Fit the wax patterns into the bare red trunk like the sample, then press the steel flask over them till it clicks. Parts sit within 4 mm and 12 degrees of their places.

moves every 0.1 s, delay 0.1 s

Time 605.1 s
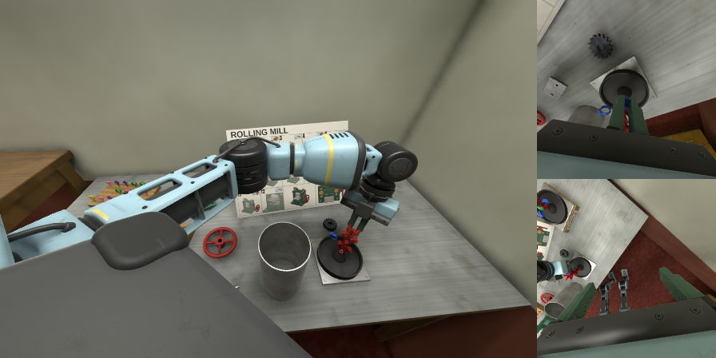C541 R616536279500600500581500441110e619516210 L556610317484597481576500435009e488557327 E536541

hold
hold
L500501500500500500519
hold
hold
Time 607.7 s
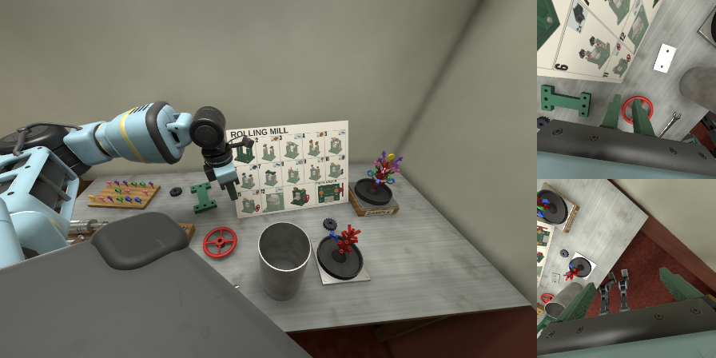C541 R616536279500600500581500441110e619516210 L471597343511599504538499408021e390547322 E536541

L434497514503509493500
L434498514503510493500e465489446
L434498513502510493500
L435497513502510493500
L434498513502510493500
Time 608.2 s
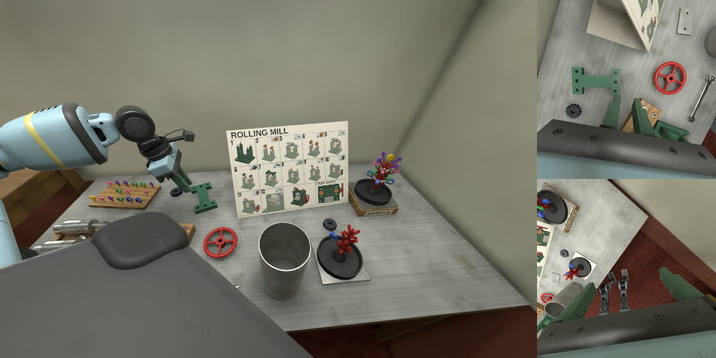C541 R617536279500600500581500441110e619516210 L436596351526597505521500402021e368541293 E536541

L434497513502510493500
L435498512501510493500e495504485
L435501512501511493500e498508494
L438507512501510493500
L448523510501508495500
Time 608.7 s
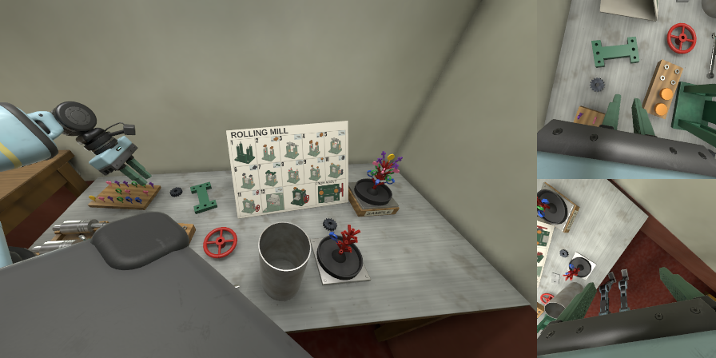C541 R617536279500600500581500441110e619516210 L400595357539592501503500400021e363541281 E536541

L461537508500506496500
L477541506500504498500
L490537503
L497527501
L500516500
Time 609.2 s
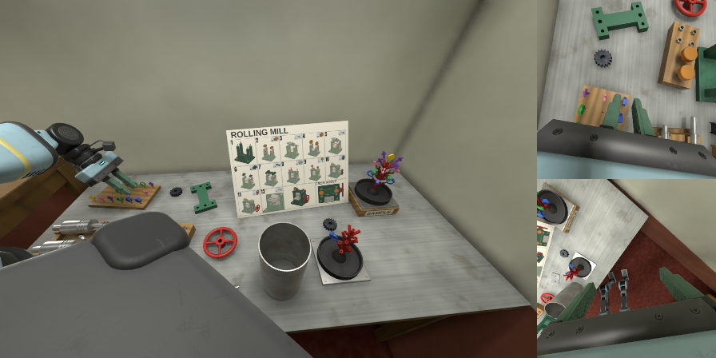C541 R616536279500600500581500441110e619516210 L382613360546589497494499400021e365545288 E536541

L500508500
hold
hold
L501500500
L503504500500501500500
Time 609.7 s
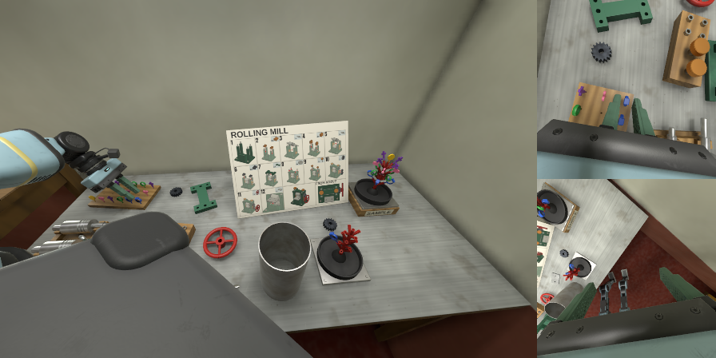C541 R616536279500600500581500441110e619516210 L382616360545589497494500400021e366545289 E536541

L505509500500502501500
L504512500
L502513500
L500510500
L500507500
